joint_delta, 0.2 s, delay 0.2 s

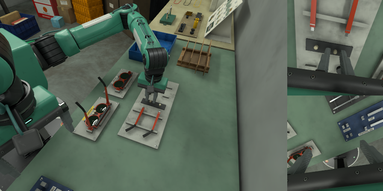R joints 129 19 -97 88 126 -97 69, 524 -29 1019, 0 0 -100, 0 -100 0, 110. L joints 123 65 -117 109 103 -89 -34, 529 384 814, 0 0 -100, -96 -28 0, 22. Torso joints 373. Base. Camera 768 -49 1343, -38 58 -72, 81 58 5

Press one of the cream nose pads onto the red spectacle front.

L492503499503494509500500 B500500500
